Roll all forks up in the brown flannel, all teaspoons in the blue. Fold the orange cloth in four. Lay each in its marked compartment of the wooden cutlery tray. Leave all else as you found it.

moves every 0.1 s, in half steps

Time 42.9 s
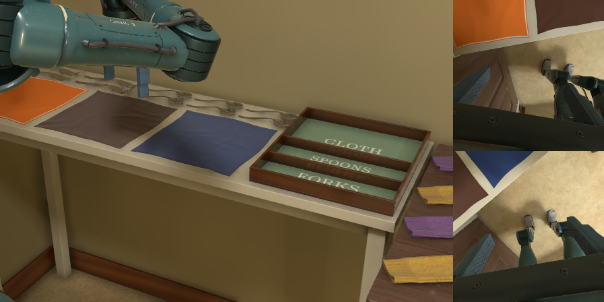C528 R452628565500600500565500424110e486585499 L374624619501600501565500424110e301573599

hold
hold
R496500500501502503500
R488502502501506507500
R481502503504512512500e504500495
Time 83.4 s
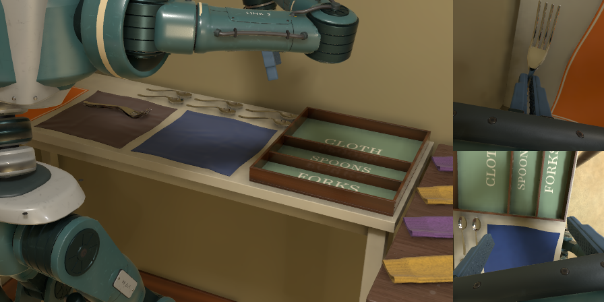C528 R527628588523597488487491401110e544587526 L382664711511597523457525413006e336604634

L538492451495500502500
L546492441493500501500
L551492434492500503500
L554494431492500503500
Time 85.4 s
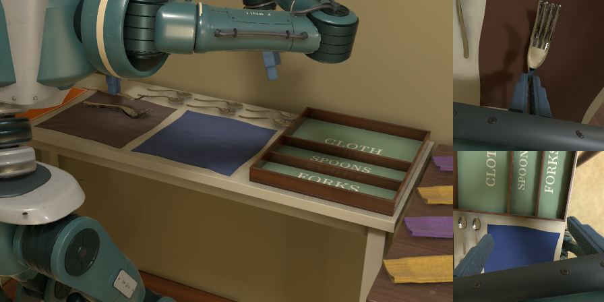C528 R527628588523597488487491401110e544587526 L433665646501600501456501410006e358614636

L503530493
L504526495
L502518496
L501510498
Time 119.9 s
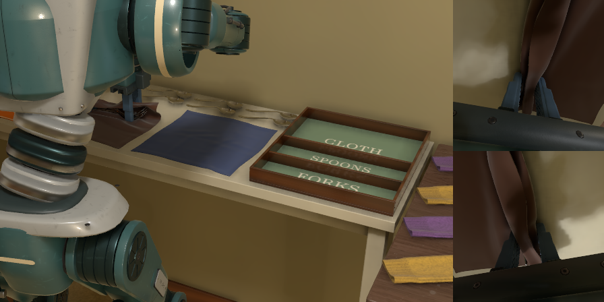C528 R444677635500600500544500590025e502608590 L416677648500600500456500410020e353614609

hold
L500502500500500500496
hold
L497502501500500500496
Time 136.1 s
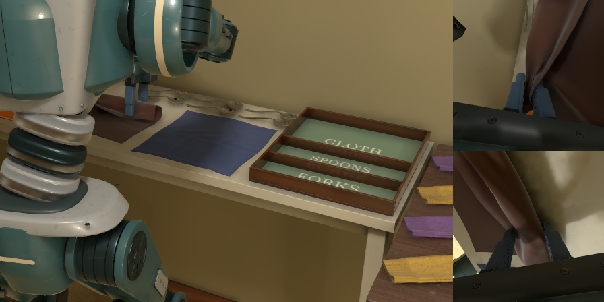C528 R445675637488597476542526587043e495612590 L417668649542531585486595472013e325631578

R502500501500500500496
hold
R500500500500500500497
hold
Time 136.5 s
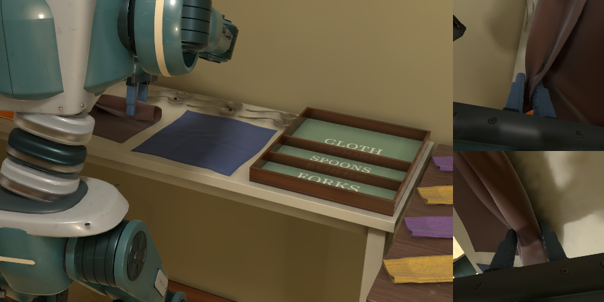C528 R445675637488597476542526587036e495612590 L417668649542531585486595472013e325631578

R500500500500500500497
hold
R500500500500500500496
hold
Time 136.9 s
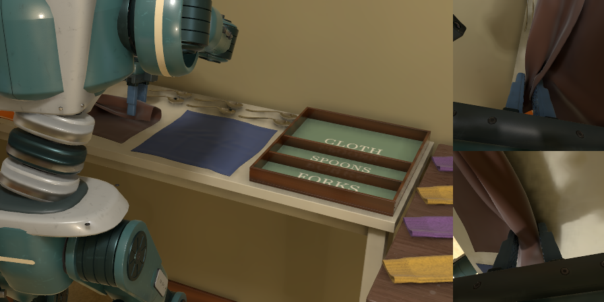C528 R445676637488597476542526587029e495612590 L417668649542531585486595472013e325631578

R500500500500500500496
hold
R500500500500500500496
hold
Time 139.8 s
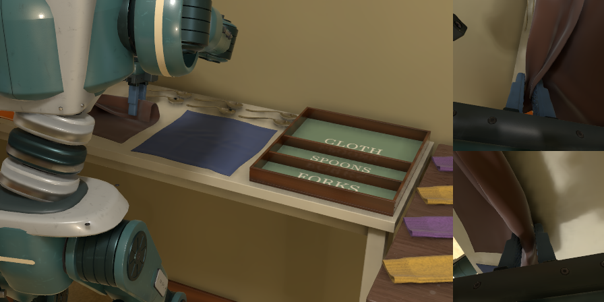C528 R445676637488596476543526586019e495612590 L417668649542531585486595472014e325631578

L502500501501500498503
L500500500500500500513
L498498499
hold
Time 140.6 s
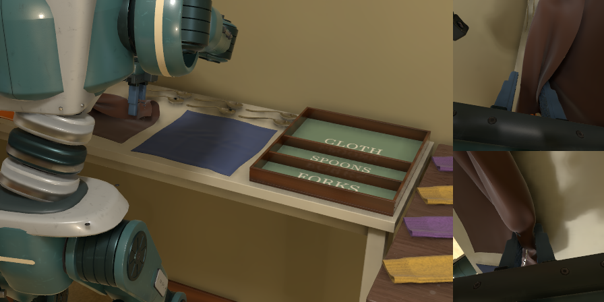C528 R445676637488597476543526587019e495612590 L416668648542531585486595472032e324631577

L489494474
L485492468497500503500
L482490469495500502500
L485490472492500503503
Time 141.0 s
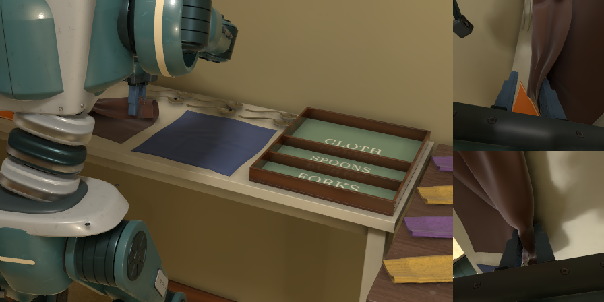C528 R445676637488597476542526587018e495612590 L413666641541535584485594468031e320629575

L492490484492500503500
L496488494491500505504
L499486497486500507500
L500484500484500508504
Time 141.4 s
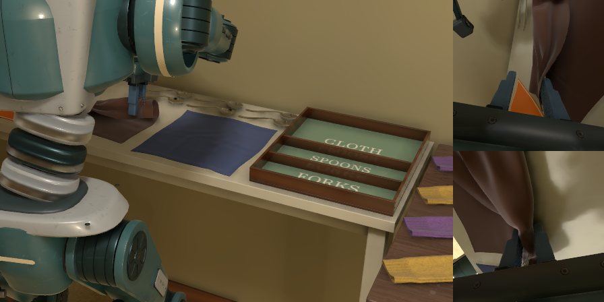C528 R445676637488596476542526587018e495612590 L412663639539544581481590460042e318626577

L500482500481500509500
L500482500476500512505
L500482500472500515500
L499484497471500514504
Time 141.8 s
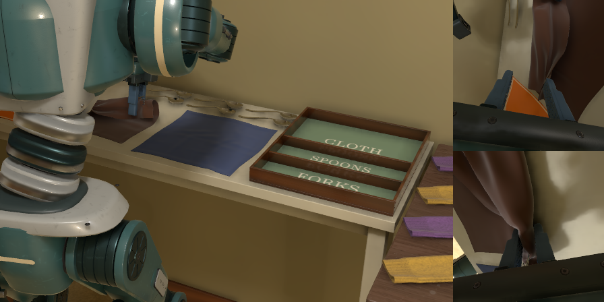C528 R445676637488596476542526587018e495612590 L412659639534562571473579444051e319620584

L499486497470500516500
L499488497470500516504
L501492498470500516500
L501496498471500514500
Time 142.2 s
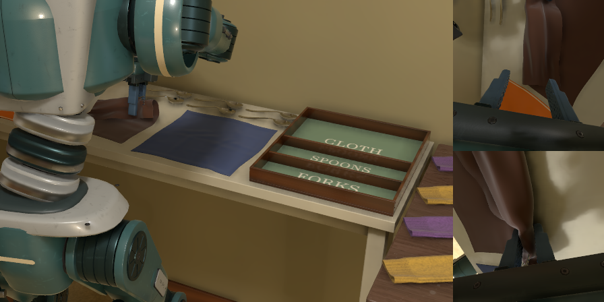C528 R445676637488596476542526587018e495612590 L412657639526580555465560428055e323616591

L499500502471500514500
L502502505471500514500
L504502510470500516500e537482537
L507504514470500516500
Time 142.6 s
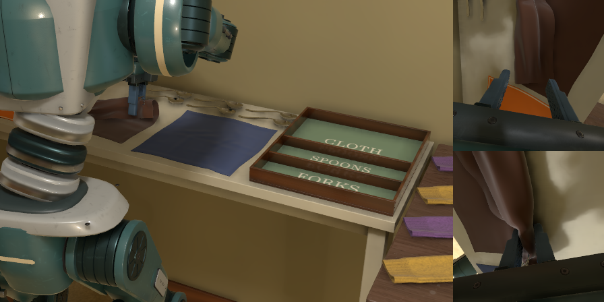C528 R445676637488596476542526587018e495612590 L412657640518591537460541418055e330612599

L508504518468500515500
L509502521467500517500
L511500522469500518500
L511500520470500516500
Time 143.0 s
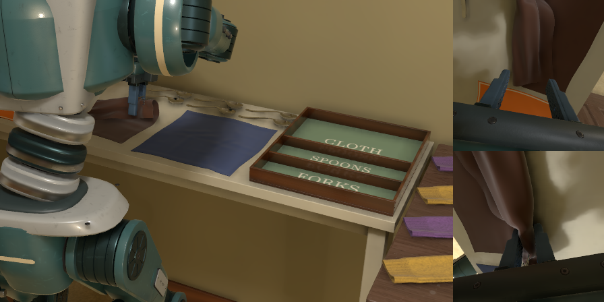C528 R445676637488596476542526587018e495612590 L415658645505599511456512411055e342610607

L509502519471500514500
L508502518473500513500
L507502516478500512500
L505502513480500511500
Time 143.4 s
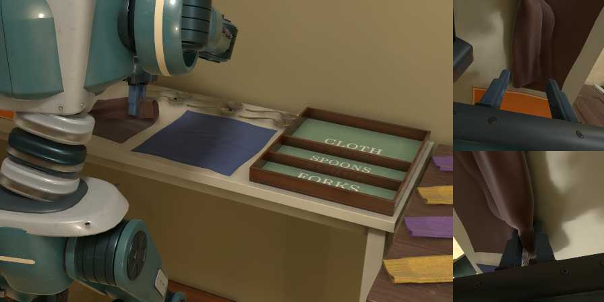C528 R445676637488596476542526587018e495612590 L416658648495599490456489411055e354607612

L505506509481500509500
L502512505481500509500
L500512504486500507500
L501510503491500505500
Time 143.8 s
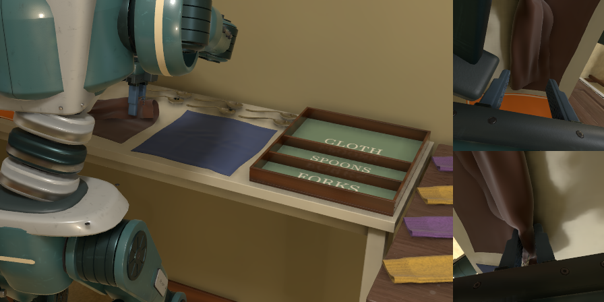C528 R445676637488596476542526587018e495612590 L417660649490597479457476413055e364606613

hold
hold
L500502500500500500509
L499504497503500499500
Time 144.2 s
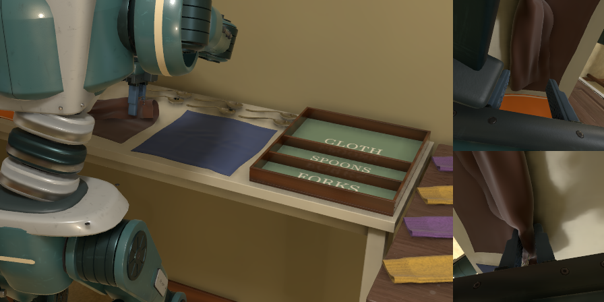C528 R445676637488596476542526587018e495612590 L417661649489597477457474413059e365606614

L497508492508500497519
L494514489514498493500
L493518486516500492510
L493520484516500492500
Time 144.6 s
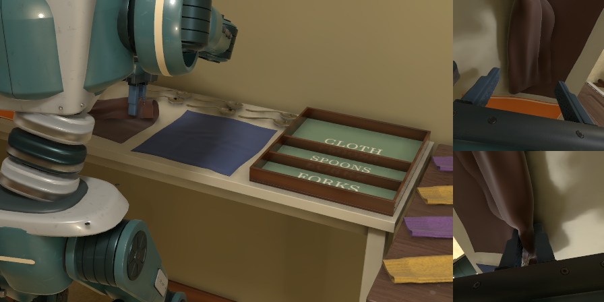C528 R445676637488596476542526587018e495612590 L416664647494599487456486411083e358609612

L495522487516500492505
L496524490514500493500
L496526494509500495500
L499530497506500496500
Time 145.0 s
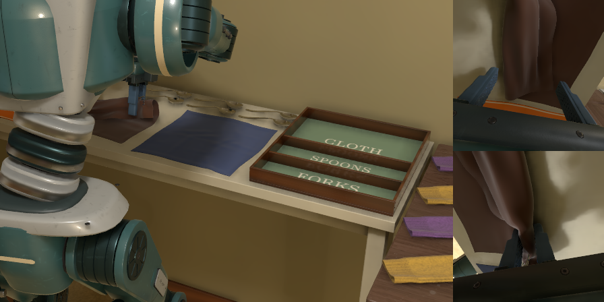C528 R445676637488596476542526587018e495612590 L415670645498600497456496410088e351613608

L501534498505500498500
L500534500505500498500
L500528500503500497497
L498518499
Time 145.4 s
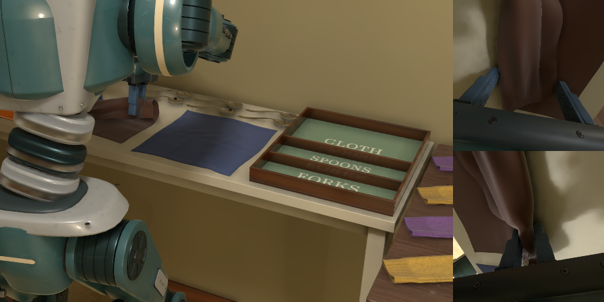C528 R445676637488596476542526587018e495612590 L415676645500600500456500410085e350616607

L499508502500500500497
L501502503497500501500
L504500506497500503497
L505498509495500502500
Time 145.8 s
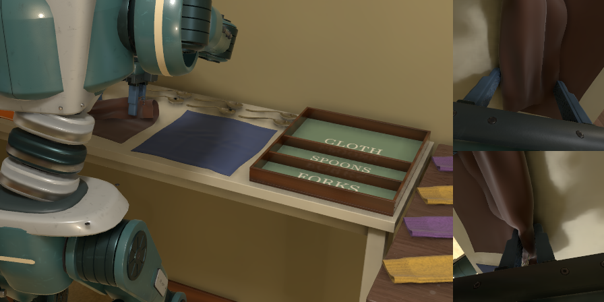C528 R445676637488596476542526587018e495612590 L415677646499600498456497410079e351616607

L505498509492500503497
L503498508494500504500
L504498506492500503497
L503498508490500504500
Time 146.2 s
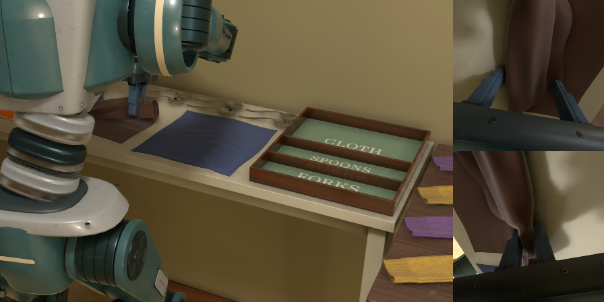C528 R445676637488596476542526587018e495612590 L416676647496600491457491410073e356615608

L504498510489500506497
L503500508486500507500
L504500506486500507497
L502502505489500506500
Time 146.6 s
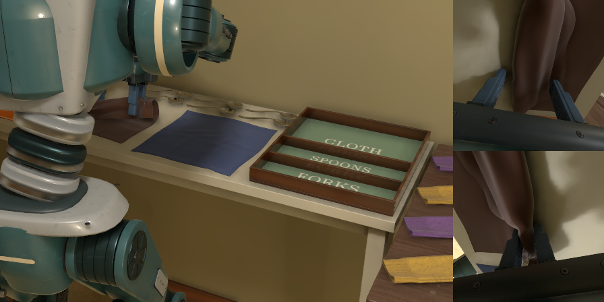C528 R445676637488597477542526587018e495612590 L417676649491598481457479412066e364613610

L501504503491500505497
hold
L500506500497500501497
hold
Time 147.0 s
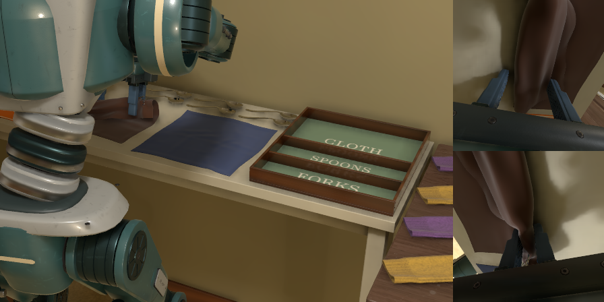C528 R445676637488597476542526587018e495612590 L417675649490597478458476413059e367613611

L500506500500500500497
hold
L498504499500500500497
hold
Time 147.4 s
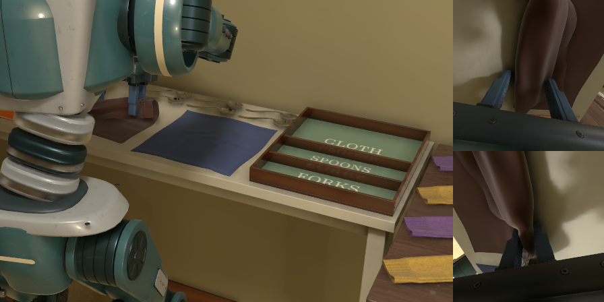C528 R445676637488596476542526587018e495612590 L417676649490597479457477413052e367613611

L498504499499500502497
hold
L498502499500500500497
hold
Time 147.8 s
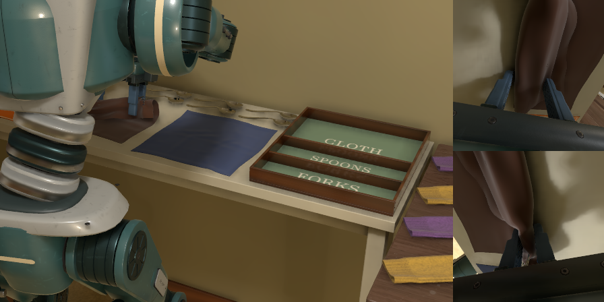C528 R445676637488596476542526587018e495612590 L417676649490597479457476413046e367613611

L500502500498500499497
hold
L501502498500500500497
hold
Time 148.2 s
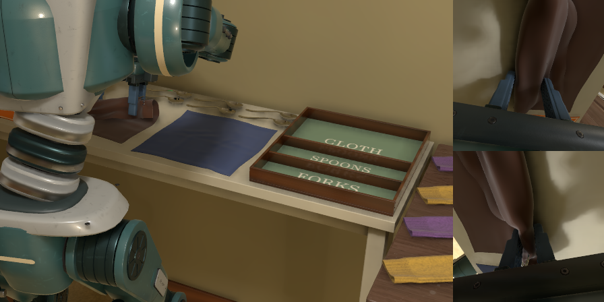C528 R445676637488596476542526587018e495612590 L417676649490597478458476413040e367613611

L500500500500500500497
hold
L500500500500500500497
hold
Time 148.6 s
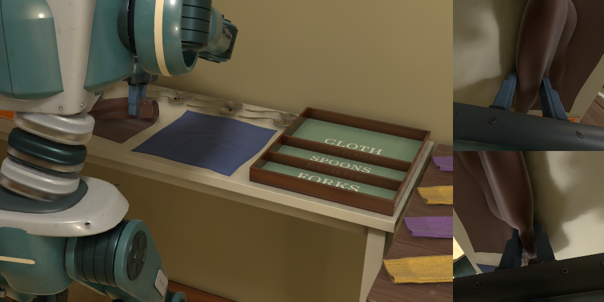C528 R445676637488596476543526587018e495612590 L417676649490597478458476413034e367613611

L500500500500500500497
hold
L500500500500500500497
hold
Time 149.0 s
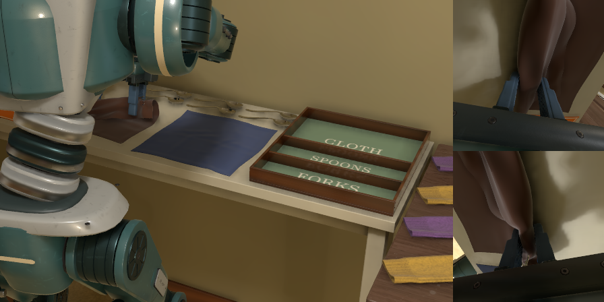C528 R445676637488597477543526586018e495612590 L417676649490597478458476413029e367613611

L501500503500500500497
hold
L500500500500500500497
hold
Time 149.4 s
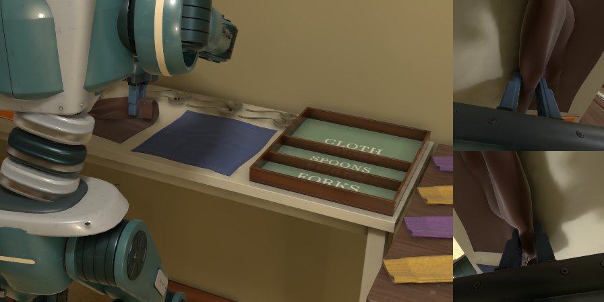C528 R445676637488597477543526586018e495612590 L417676649489597478458475413023e367613611

L500502500500500500497
hold
R500500500500498500500 L501502503502500501497
hold
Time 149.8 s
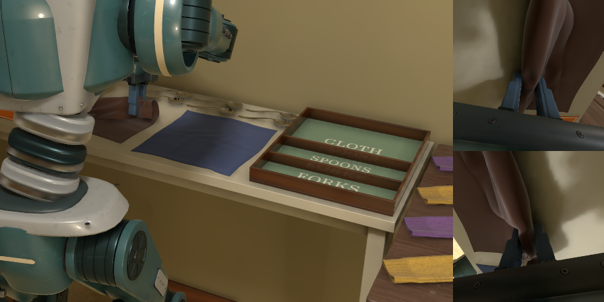C528 R445676637489597477543526587018e495612590 L417676649489597478457475413021e367613611

hold
hold
R498500499503498499500 L499500502503500499500
R498500499505498498500 L501500503505500498500
R500498500508498497500 L501500503509498495500
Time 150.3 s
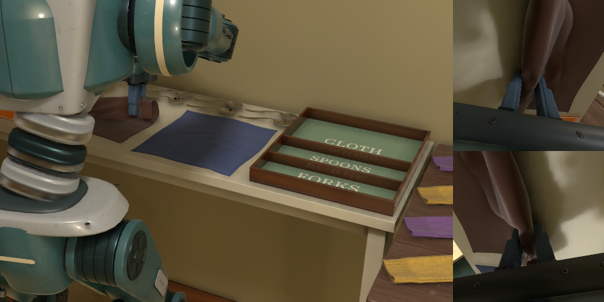C528 R445675638490597479543523587018e495612590 L417676649489597479457477413021e367613611

R500498500510498496500e517492501 L503498503511498494500
R500496500513500495500 L502496505514498493500e470496499
R500496500516500493500 L502494505516500492497
R500496500518498492500 L501494503516500492500
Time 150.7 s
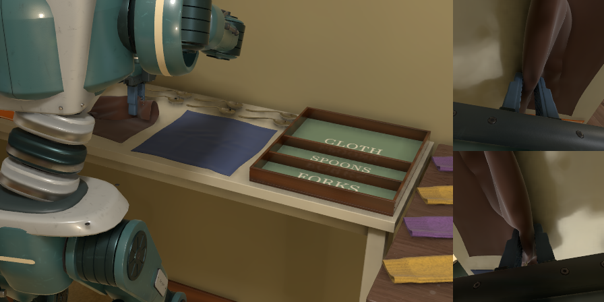C528 R445675638494599489544513589018e499610589 L417675650494599489456488411018e360613610

R500494500519498491500 L502496501517500490500
R499494502519498491500 L503494503520500489497
R499494502521498491500 L501494503522500489500
R499494502524498488500 L503494503524498488497
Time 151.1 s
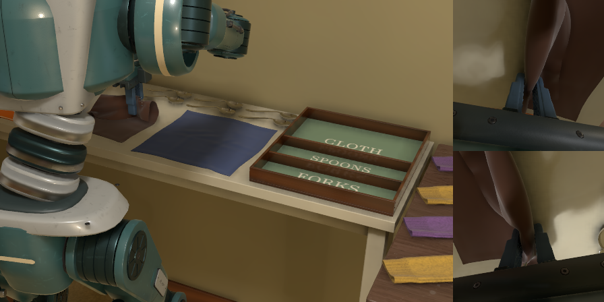C528 R445674638501600502544498590018e502610589 L417674650501600502456502410014e352614608

R501492503527498487500 L503494503528498485500
R499492502529498486500 L503492503530500484497
R499492502532498485500 L501494503533500483500
R501492503533500483500 L501496503533500483497
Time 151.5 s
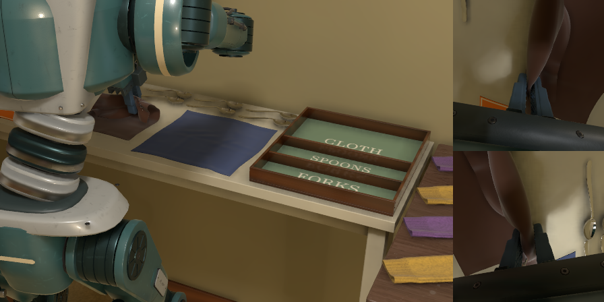C528 R446673639513595527542470586017e504609589 L418672651513596526458529414008e343616604

R501492503533500483500 L501494503533500483500
R502494501532500485497 L501494503533500483500
R500494500532498485500 L501494503533498483500
R500496500530498484500 L501494503531498482500
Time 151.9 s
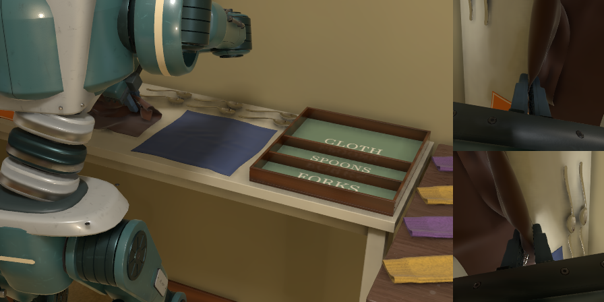C528 R446671639524583550537445575015e503609589 L418671651524584549463554425005e334619598

R500498500528500485497e481502505 L501496503530498484508
R501498498529500486500 L501496503530498484500
R500496500532500485500 L500496500531500482500
R498496499533500483500 L500494500534500481500
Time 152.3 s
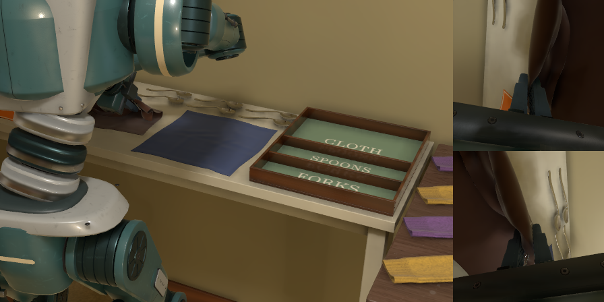C528 R446670639532567567529425560014e499611589 L418670652533567567470574440005e329623591

R499496497533500483500 L500494500534498481500
R499496497530500484500 L500496500531498482500
R499496497528500485500 L500496500530498484500e493526465
R499496497526500489500 L498496499527500487500
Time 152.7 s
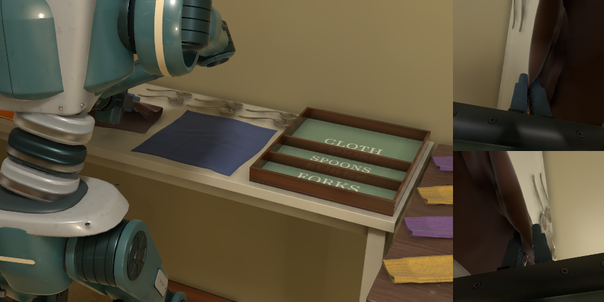C528 R446670639538547579520412543014e493614589 L418670651539548579479588457005e327630582

R499498497522500489500 L499496497522500488500
R500498500516500492500 L501496498516500492500
R500500500510500496500e487500501 L501496498509500493500
R500500500505502498497
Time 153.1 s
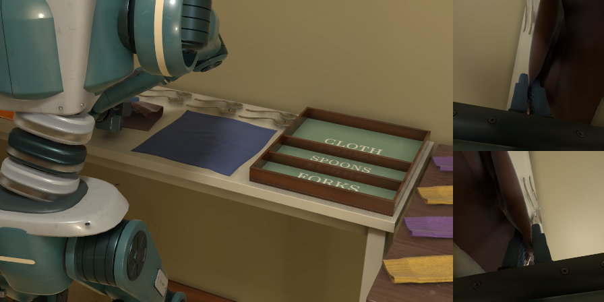C528 R446669639541531586514405528013e489616589 L418669651542532585486595472005e326633577

R498498499500500500508 L500500500501498498500
hold
R500500500500500500508
hold
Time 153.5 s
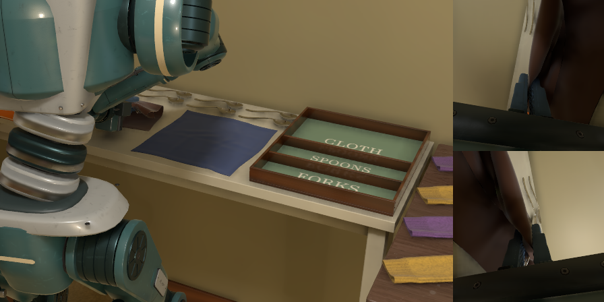C528 R446669639542531586513405528012e488615589 L418669651542531586486595472005e327634577

hold
hold
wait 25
R502498501497500501500 L501498503498500499500
R503496503495500502500 L501496503495500502500
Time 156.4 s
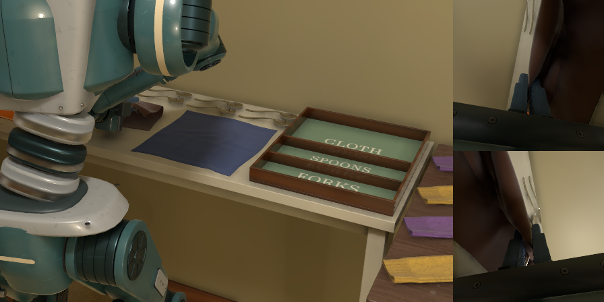C528 R446669639541532585513405529012e489615589 L418669651542532585486595472005e327633577

R503494508491500505500 L502496505491500505500
R506490511489500506500 L503496508487500505500
R507488514486500507500 L503496508482500506500
R507488514483502510500 L503494508482500508500
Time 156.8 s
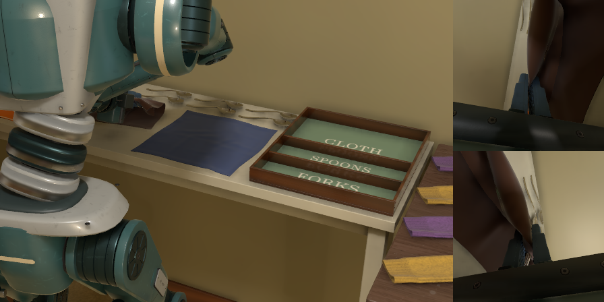C528 R447667640540539583517408536012e493612590 L418668652540539583482592465004e327630582

R507488516480500511508 L503496508481500509500
R508488516478500511500 L505498509478500511500
R510492517479500509500 L505498509476500512500
R508494516481500509508 L504500510478500512500
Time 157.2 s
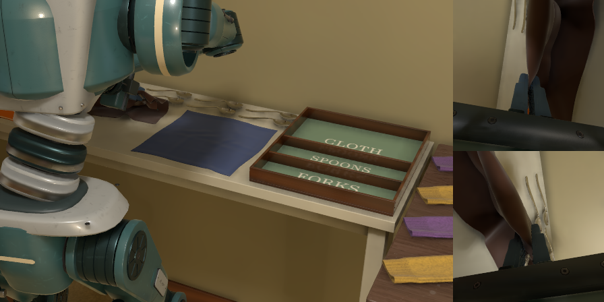C528 R448665644537555575524417550011e498608590 L419667654537554575477584451005e329625589

R508496516480500511500 L504502510478500512500
R508498516478500512500 L504502510477502514500
R510500517476502512508 L505500513475502514500
R510502517474502511500 L507502516472500515500
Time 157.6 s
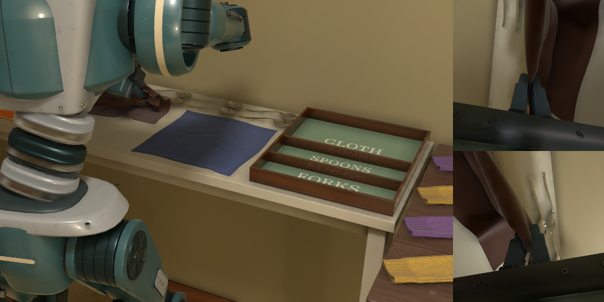C528 R450665648530572562532431565009e502606590 L421667657531572563469570435005e333620596

R510502517471500512508 L507502516472500516500
R510504517472500515500e512482503 L508502516472502516500
R508504516472500515508e507486503 L507502516472502515500
R508502516472500515500 L507502514472500515500
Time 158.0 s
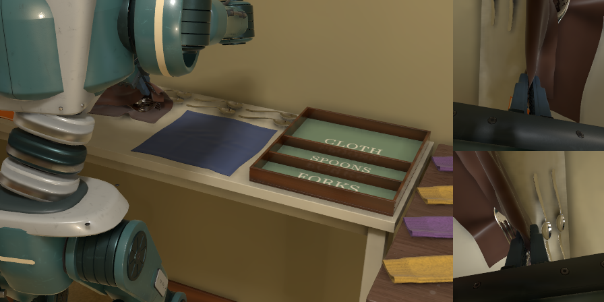C528 R452666651522586545538450578007e504603591 L422668661522586545462550422005e342615604

R507504514475500514508 L505502513475500514500
R508504512476500512500 L506500511478500512500
R506506511478500511500 L504502510478500512500
R504506510479500509500 L504504510478502512500
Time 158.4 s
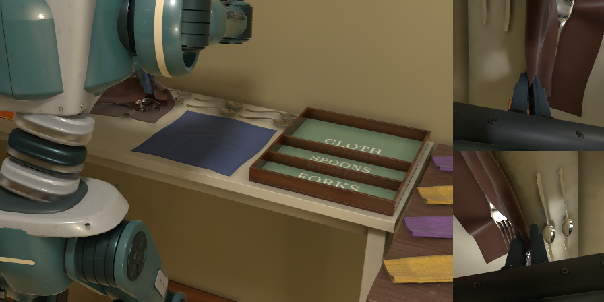C528 R453666654514594530541467585007e503603591 L424668663515594530459534415005e352612609

R505508509479500509500 L504506510478502511500
R505508509478500511500 L504506510480500511500
R505510509480502511500 L503506510480500511500
R506510507481500509500 L503506508481502509500
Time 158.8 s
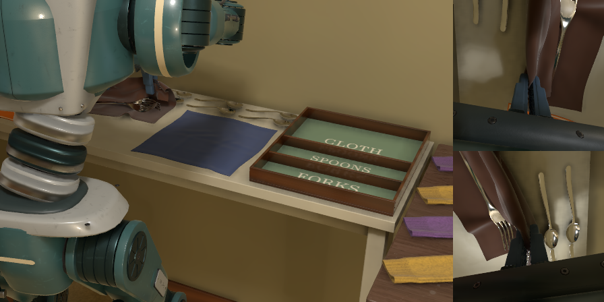C528 R454669656505599512544487589007e499603592 L425669666506599512457513411005e363610612

R504508506484500507500 L503506508484502508500
R504506506487500505500 L501506507488500508500
R503506503490500504500 L500504504491500505500
R501504503492500503500 L499502502494502504500
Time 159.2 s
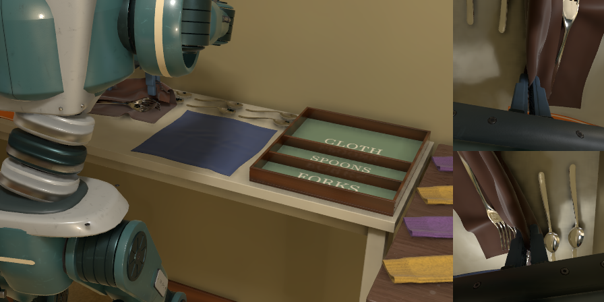C528 R455670657500600501544499590007e493604593 L426671667501600501457501410005e372608613

hold
L500500500
hold
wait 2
R502504501 L500504500
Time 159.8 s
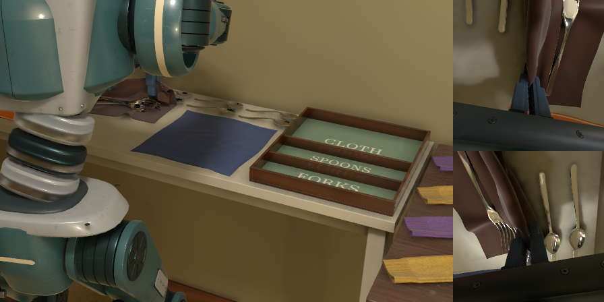C528 R455670657500600500544500590007e492604593 L425671667500600500456500410005e373608613

R500508500 L500508500
R501512498 L499510502
R501512498 L501510503
R501512498 L501510503
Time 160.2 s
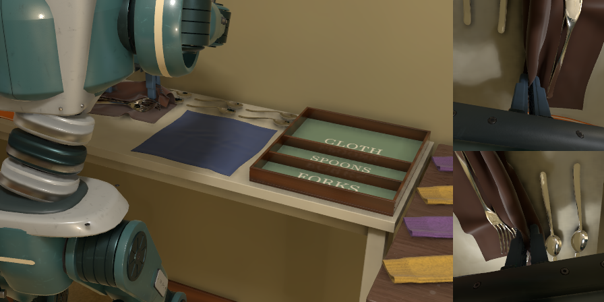C528 R455673657500600500544500590007e492605593 L426673667500600500456500410004e374608613

R499508497500500500510 L499508502500500500510
R499504497500500500508
R497500497500500500517 L500502500500500500525
R497498497
